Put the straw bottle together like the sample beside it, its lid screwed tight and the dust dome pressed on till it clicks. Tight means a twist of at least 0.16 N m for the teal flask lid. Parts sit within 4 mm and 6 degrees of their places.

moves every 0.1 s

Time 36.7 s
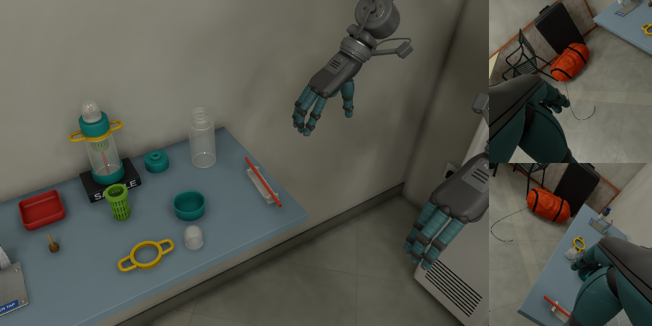C540 R539619433500600499415499448096t515488623i521606624m504606625r487607622e572502505 L569617355500600500585500553096t515512623i521394624m504394625r487393622e664611335

hold
hold
Li501500500r500511501
Li502500500m501500500r500542494
Li502500500m502500500r502563467
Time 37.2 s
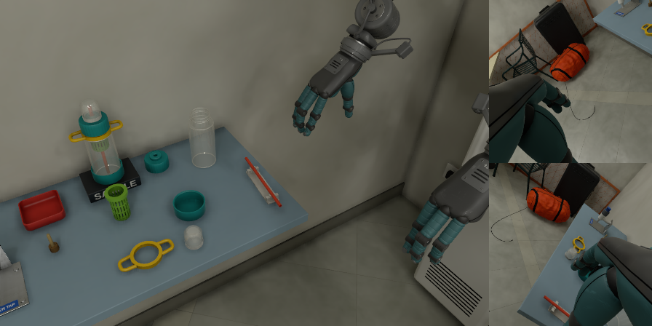C540 R539619433500600499415499448096t515488623i521606624m504606625r487607622e572502505 L569616355500600500585500553096t515512623i523395624m505394625r487425619e664611335

Lr503549448
Lr502521457
Lr501502478
Lr500500492
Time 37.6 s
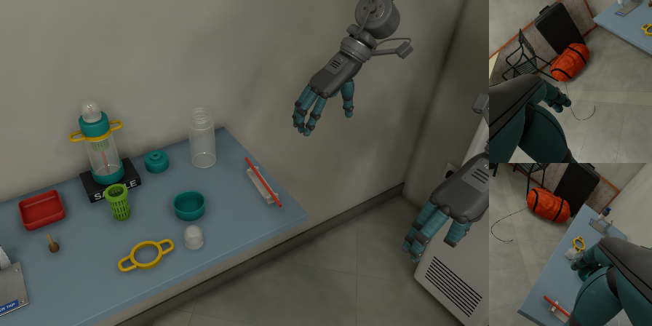C540 R539619433500600499415499448096t515488623i521606624m504606625r487607622e572502505 L569616355500600500585500553096t515512623i523394624m506394625r490460568e664611335

hold
B500499497
B500497490
B500494480
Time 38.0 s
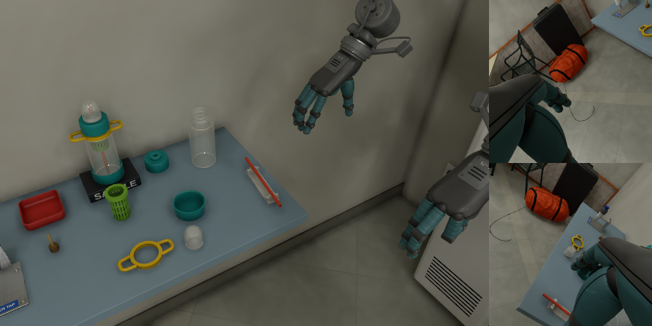C540 R540619436500600499414499449096t515488623i521606624m504606625r487607622e573502507 L568616357500600500586500551096t515512623i523394624m506394625r490460566e663611335

B500491470
B500488460
B501486451
B502483442
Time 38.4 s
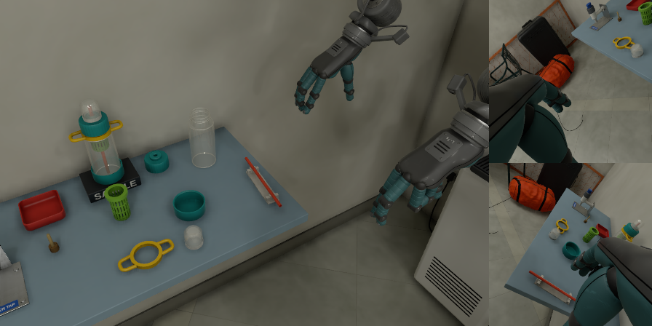C540 R543619455500600499408499461096t515488623i521606624m504606625r487607622e583502520 L561617374500600499592500540096t515512623i523394624m506394625r490460566e653611339

B502481435
B503478430
B505477425
B507476422
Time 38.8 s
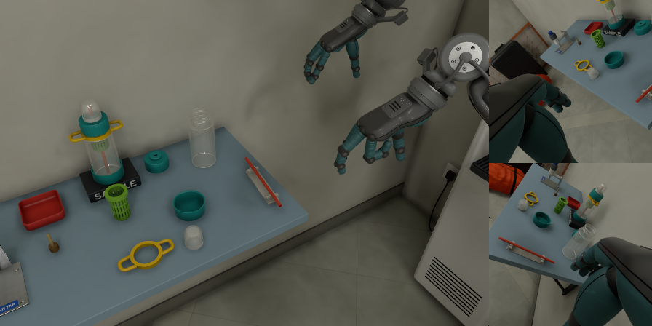C540 R551619486499600499402499481096t515488623i521606624m504606625r487607622e604502540 L552616403500600499598500520096t515512623i523394624m506394625r490460566e636611349

B508476419
B509476418
B511477418
B513478420
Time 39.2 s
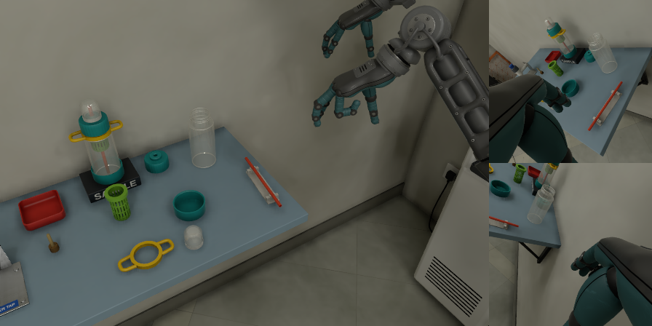C540 R567619517499600499400499505096t515488623i521606624m504606625r487607622e631502556 L547617436500600499600500495096t515512623i523394624m506394625r490460566e616611363

B513479424
B513481428
B513484433
B512487439
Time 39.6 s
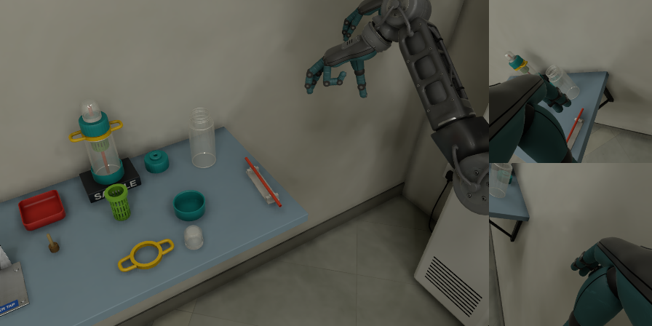C540 R584619539499600500403499526096t515488623i521606624m504606625r487607622e656502565 L548616464500600499597500475096t515512623i523394624m506394625r490460566e600611379

B511489447
B509491456
B507494466
B505496475
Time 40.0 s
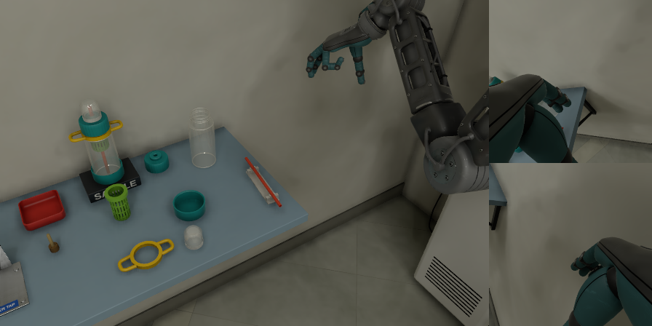C540 R595619549499600500407499537096t515488623i521606624m504606625r487607622e672502566 L550616478500600499593500464096t515512623i523394624m506394625r490460566e591611390

B503497485
hold
hold
hold
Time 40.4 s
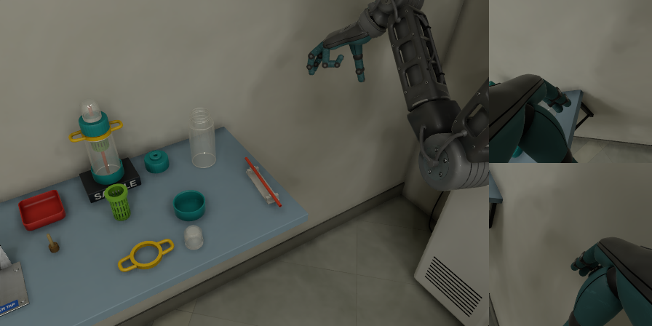C540 R597619550499600500408499539096t515488623i521606624m504606625r487607622e675502566 L551616481500600499592500461096t515512623i523394624m506394625r490460566e589611392

hold
hold
hold
hold
R500502500 L500502500
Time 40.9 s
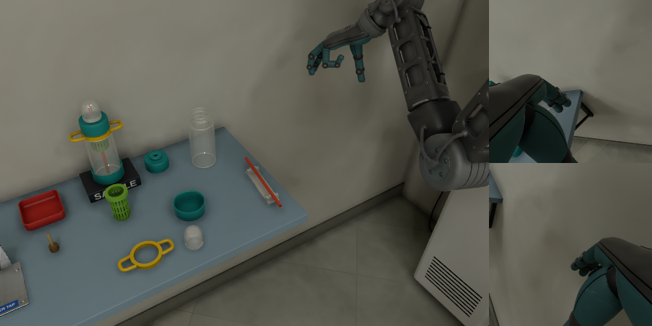C540 R597619550499600500408499539096t515488623i521606624m504606625r487607622e675502566 L551616481500600499592500461096t515512623i523394624m506394625r490460566e589611392

R500505500e500505500 L500505500e500505500
R500510500e500510499 L500510500e500511500
R500514500e500514499 L500514500e500516501
R500518500e500518500 L500518500e500519500
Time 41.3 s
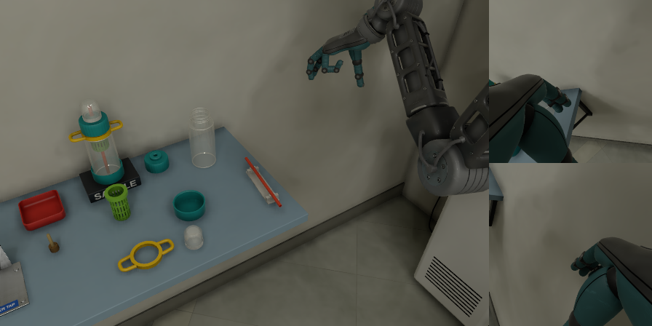C540 R597623551499600500408499539096t515488623i521606624m504606625r487607622e675506566 L551621481500600499592500461096t515512623i523394624m506394625r490460566e589615392

R500523500e500523501 L500523500e500521499
R500527500e501528502 L501527500e501522498
R500526500e501526502 L501526500e501522498
R501522500e500522500 L500522500e500521500
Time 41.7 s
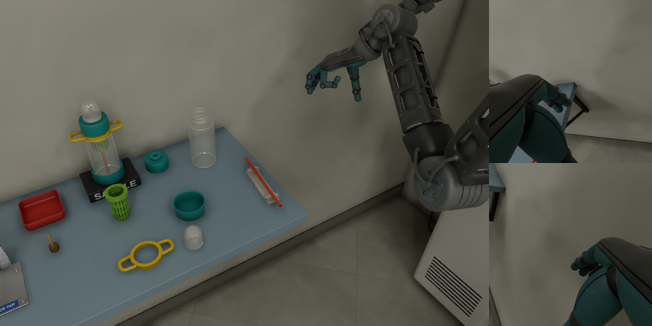C540 R597634550499600500408499539096t515488623i521606624m504606625r487607622e675517567 L551631481500600499592500461096t515512623i523394624m506394625r490460566e590625391

R500520500e500520500 L499520500e500521500
R500520500e500521500 L500520500e500521500
R500520500e500520500 L500520500e500521501
R500521500e500520500 L500521500e500521500
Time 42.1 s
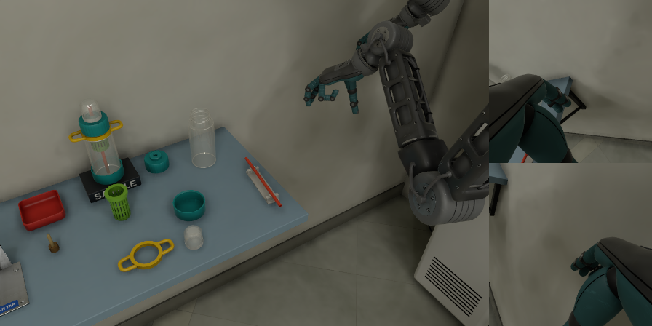C540 R597643550499600500408499539096t515488623i521606624m504606625r487607622e675526567 L551640481500600499592500461096t515512623i523394624m506394625r490460566e590634391

R500522500e500522500 L500522500e500521500
R500521500e500521500 L500521500e500521500
R500521500e500521500 L500521500e500521500
R500520501e500520500 L500520500e500521501
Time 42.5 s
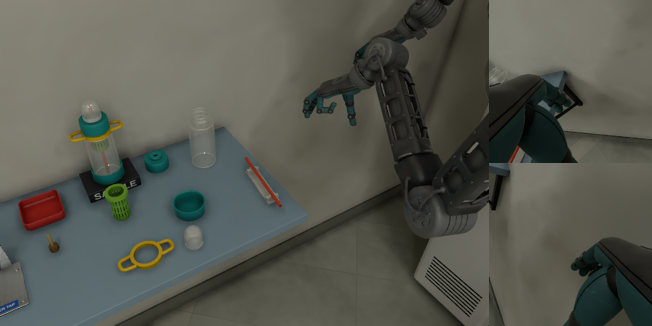C540 R597651550499600500408499539096t515488623i521606624m504606625r487607622e675535567 L551648481500600499592500461096t515512623i523394624m506394625r490460566e590643391

R500521501e500521500 L500521500e500521500
R500520500e500520500 L500520500e500521500
R500521500e500521500 L500521500e500521500
R500521500e500521500 L500521500e500521500
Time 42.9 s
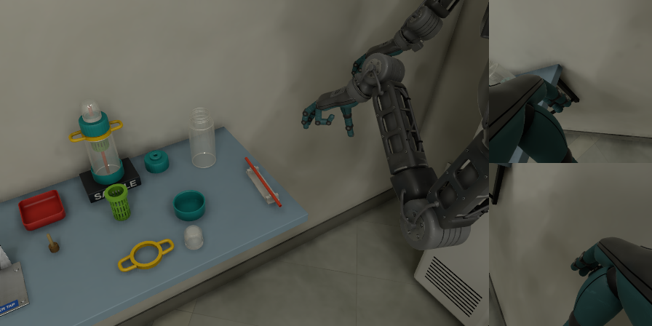C540 R597659551499600500408499539096t515488623i521606624m504606625r487607622e675544567 L551657481500600499592500461096t515512623i523394624m506394625r490460566e590652391

R500521500e500521500 L500521500e500521500
R500520500e500520500 L500520500e500521501
R500520500e500520500 L500520500e500521500
R500520500e500520500 L500520500e500521500
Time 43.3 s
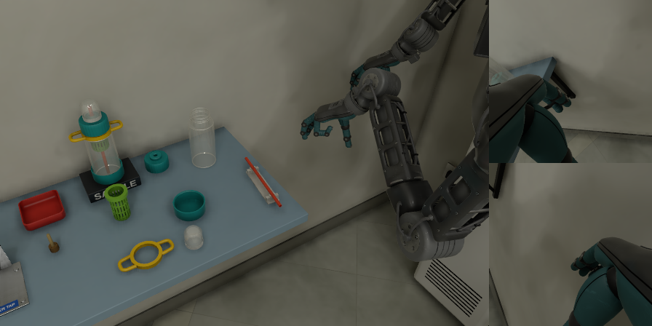C540 R597669551499600500408499539096t515488623i521606624m504606625r487607622e675553567 L551667481500600499592500461096t515512623i523394624m506394625r490460566e590661391

R500521500e500521500 L500521500e500521500
R500521500e500520500 L500521500e500521500
R500520500e500519499 L500520500e499521501
R500517500e500516498 L500517500e499521502
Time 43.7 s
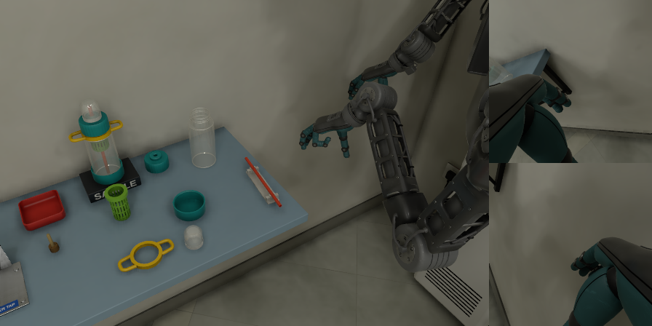C540 R597678551499600500408499539096t515488623i521606624m504606625r487607622e675562566 L551676481500600499592500461096t515512623i523394624m506394625r490460566e590670391

R500512500e500511497 L500512500e499518503
R500507500e500506498 L500507500e499510502
hold
hold
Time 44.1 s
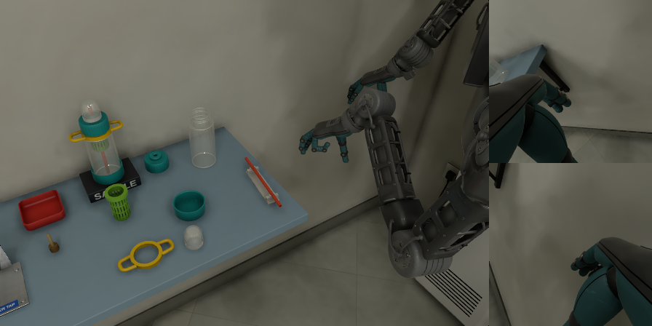C540 R597682551499600500408499539096t515488623i521606624m504606625r487607622e675565566 L551679481500600499592500461096t515512623i523394624m506394625r490460566e589675392

hold
hold
hold
R486499491496502502500 L497488500500504500500t500494501i500509501m500507500
R471497481492503504500 L493474500500509500500t500488501i500515501m500512500
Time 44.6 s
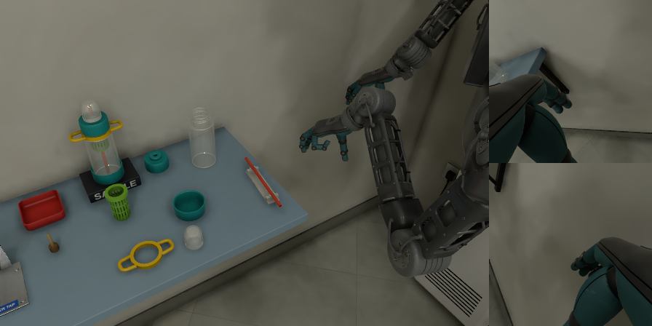C540 R594681548497600496409499541096t515488623i521606624m504606625r487607622e675567566 L551676481500600500591500458094t515508624i523401625m506398625r490460566e588674393

R460496475489504505500 L483463499500513500500t500487501m500512500
R456496473488505506500 L474459497500514500500t500494500i501504500m500505500e471491511
R458497474489505506500 L470462496500514500500t500496500i501501500m500505500e458486506
R462497476490504506500 L468467496500513500500t500494500i500504500r500500499e449481498
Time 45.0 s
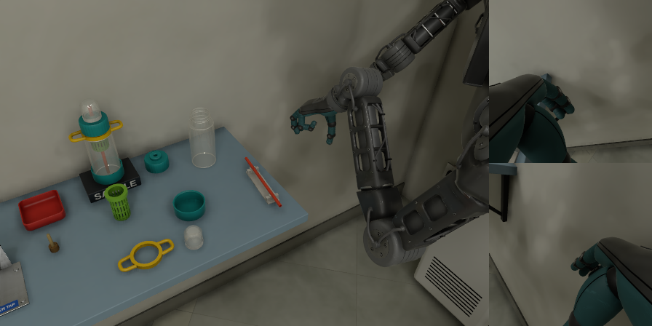C540 R578680538490598482411499546096t515488623i521606624m504606625r487607622e675586571 L542661480500600500582500442076t515499624i524409625m506407625r490460566e576670396

R463496476490505506500e512587493 L465471495499512500500t500498500i500501500r500499500e445476492
R461496475489505507500e503592485 L461472495499512500500e444470487
R457496471489505507500e489587480 L457472495500512500500e444465483
R455496471488505508500e479579475 L453472495500512500500e452465483
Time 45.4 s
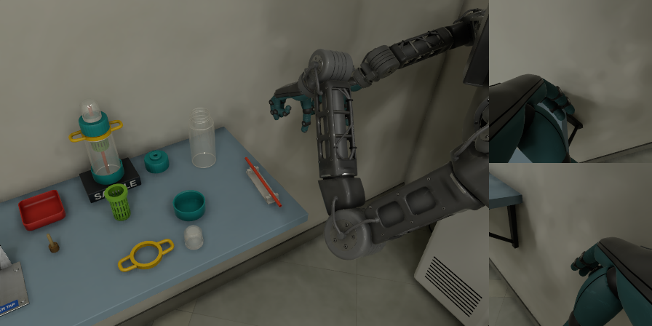C540 R559677525478591466415500553096t515488623i521606624m504606625r487607622e676623566 L523647478499600499568500427072t515496624i524410625m506410625r490459566e552658391

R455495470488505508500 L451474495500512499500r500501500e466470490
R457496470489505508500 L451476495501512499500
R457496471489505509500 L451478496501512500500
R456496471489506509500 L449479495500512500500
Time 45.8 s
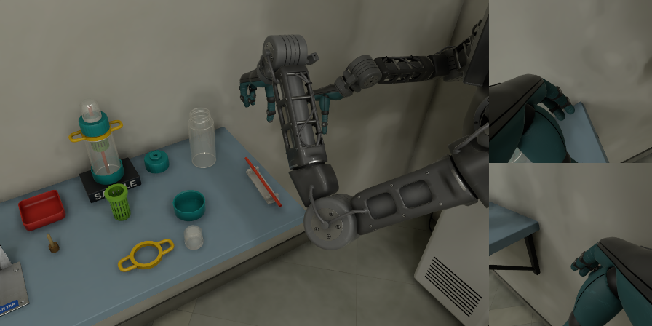C540 R540675511465581453420500559096t515488623i521606624m504606625r487607622e663648554 L502637476500600500554500416072t515497624i524410625m506410625r490460566e540646388

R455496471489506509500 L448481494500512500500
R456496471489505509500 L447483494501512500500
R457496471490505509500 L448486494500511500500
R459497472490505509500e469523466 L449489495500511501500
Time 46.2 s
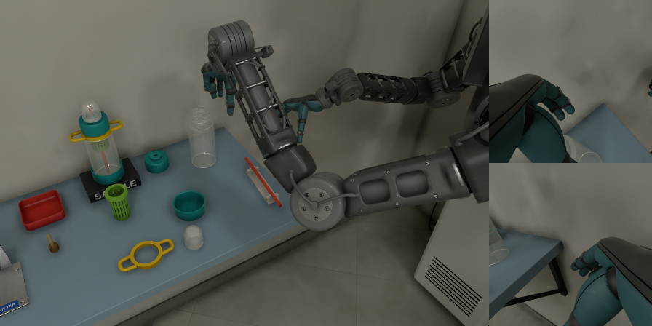C540 R521673498452568444424500565096t515488623i521606624m504606625r487607622e649662540 L480630473501600499538499407072t515497624i524410625m506410625r490460566e532634390

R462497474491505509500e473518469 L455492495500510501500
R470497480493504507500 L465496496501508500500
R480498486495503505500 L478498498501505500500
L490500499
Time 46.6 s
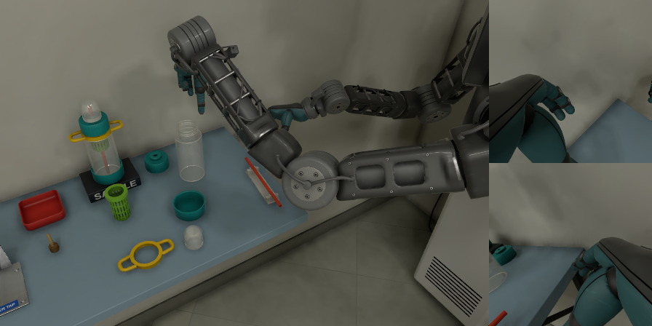C540 R509671490443557441428500569096t515488623i521606624m504606625r487607622e640668529 L467628471501600500528500404072t515497624i524410625m506410625r490460566e528624394

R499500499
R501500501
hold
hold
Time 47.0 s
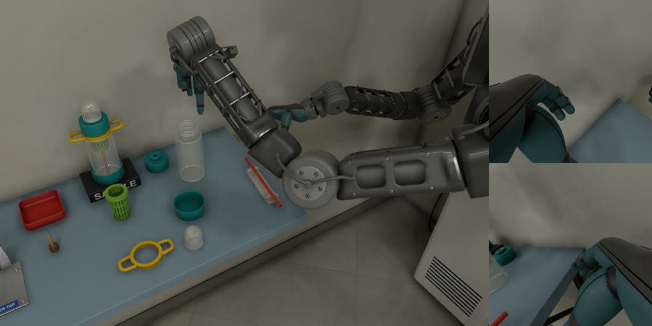C540 R509671490443557441428500569096t515488623i521606624m504606625r487607622e639668528 L467629471500600500528500404072t515497624i524410625m506410625r490460566e528624394

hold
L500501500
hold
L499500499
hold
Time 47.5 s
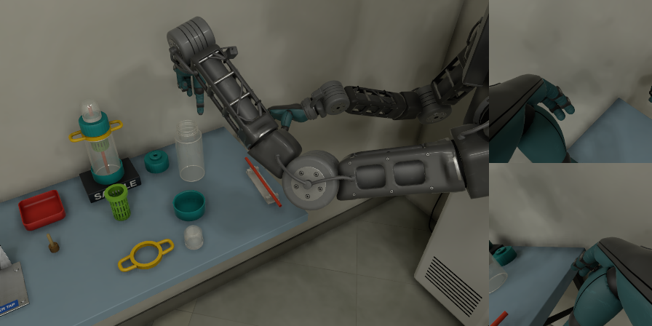C540 R509671490443557441428500569096t515488623i521606624m504606625r487607622e639668528 L467629471500600500528500404072t515497624i524410625m506410625r490460566e528624394

hold
L498495495
L495492488
L491494480
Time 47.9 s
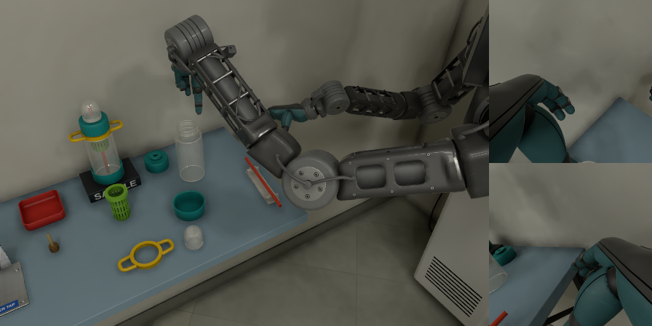C540 R509671491443557441428500569096t515488623i521606624m504606625r487607622e639668528 L466627469500600501528500404072t515497624i524410625m506410625r490460566e527623393

L490500475
L491502477
L493502483
L496501491
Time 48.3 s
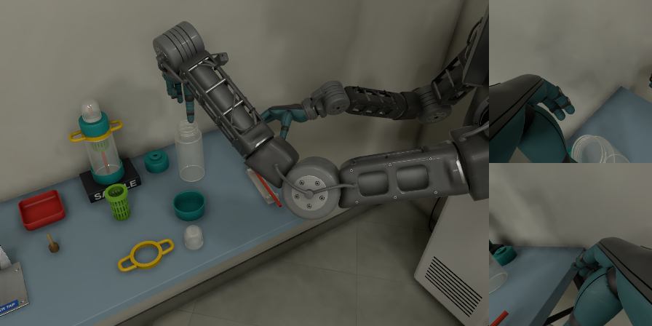C540 R509671490443557441428500569096t515488623i521606624m504606625r487607622e639668528 L462627460500600501528501404072t515497624i524410625m506410625r490460566e527623388

hold
L500500500
hold
L500501500
L500508500
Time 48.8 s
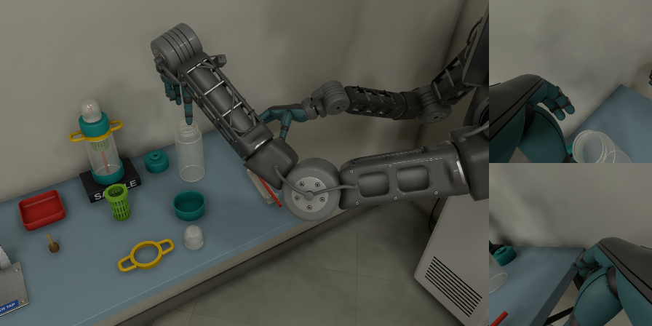C540 R509671490443557441428500569096t515488623i521606624m504606625r487607622e639668528 L461627459500600501528500404072t515497624i524410625m506410625r490460566e527623387

L500517501t500495500i500505500m500505500
L500525501
L500527501t500495500i500505500m500505500
L500525500t500495500i500505500m501505500
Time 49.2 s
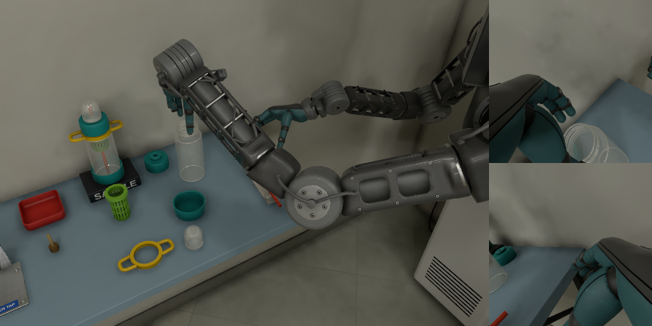C540 R509671490443557441428500569096t515488623i521606624m504606625r487607622e639668528 L461635459500600500528500404064t515493624i524414625m506414625r490460566e529628386

L500518500t500495500i500505500m501505500
L500510500t500496500i500505500m500505500
Lt500496500i500505500m500505500
Lt500496500i500505500m500505500
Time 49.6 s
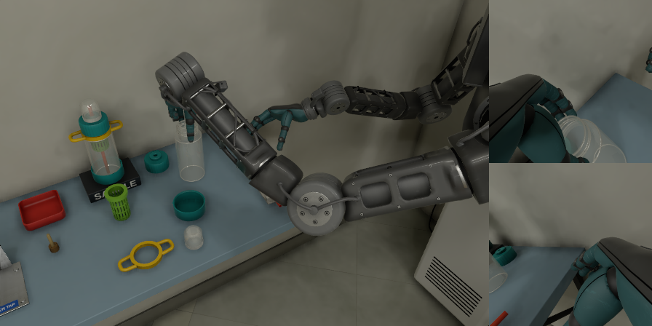C540 R509671490443557441428500569096t515488623i521606624m504606625r487607622e639668528 L461642459500600500528500404051t515487624i524421625m506421625r490460566e530631385

Lt500496500i500505500m500505500
Lt500501500i500505500m500501500
Lt500499500i500501500m500501500
Lt500490499i499503499m500504499r500499499
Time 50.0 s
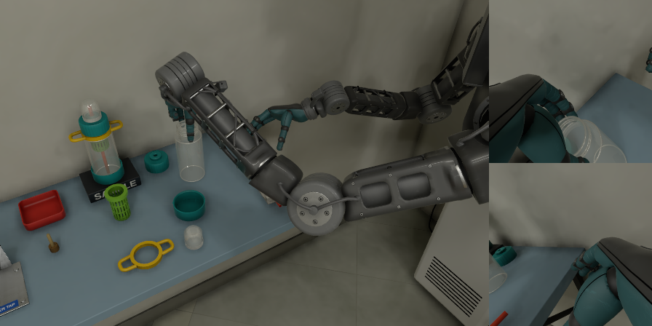C540 R509671490443557441428500569096t515488623i521606624m504606625r487607622e639668528 L461641459500600500528500404047t515486624i524425625m506424626r490460566e530631385

Lt501480497i499507498m500508497r500500497
Lt501477496i499510498m499511497
L500500500r500500497
L500499500t501478496i499511498m500512497r500500497
L500490499r500500497
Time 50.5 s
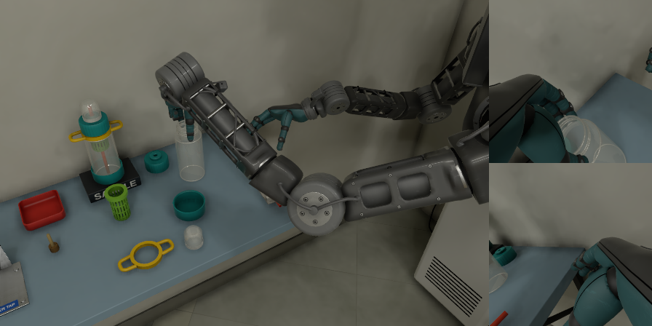C540 R509671490443557441428500569096t515488623i521606624m504606625r487607622e639668528 L461642459500600500528500404045t515484624i524425625m506424625r490460562e530631385

L499480496r500500497
L496473484
L494471471r500499497
L493475459499500500500
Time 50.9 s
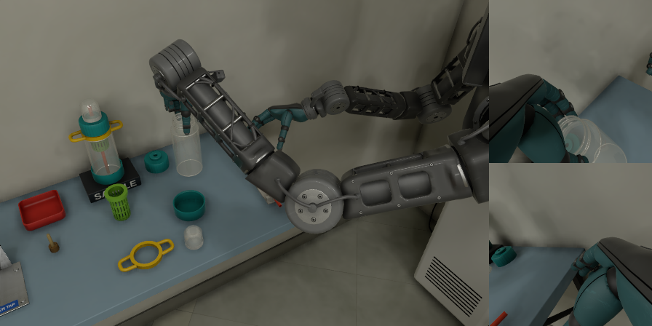C540 R509671491443557441428500569096t515488623i521606624m504606625r487607622e639668528 L460632453500600501528500404045t515485624i524426625m506425625r490459558e528627383

L493481453
L492488452r500499499
L492492456
L494495465
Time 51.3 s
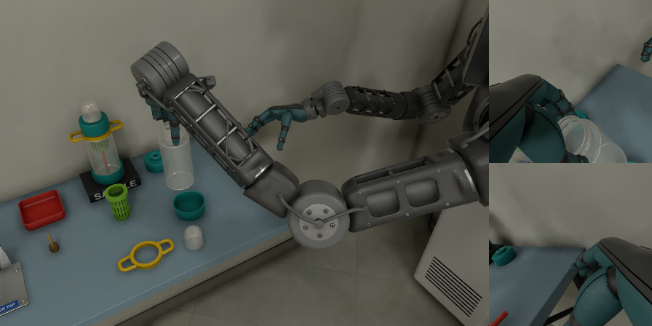C540 R509671490443557441428500569096t515488623i521606624m504606625r487607622e639668528 L458626435500600500528500404045t515485624i524426625m506425625r490458557e527625373

L496498476t502477495r500499499
L498500488
L499500496
hold
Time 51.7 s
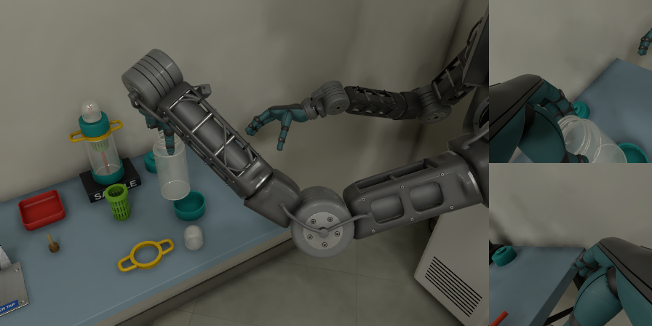C540 R509671490443557441428500569096t515488623i521606624m504606625r487607622e639668528 L456625426500600500528500404044t515484624i524426625m506424625r490457556e528624369

hold
L508506499501500501500
L515514498
L520520497502500502500
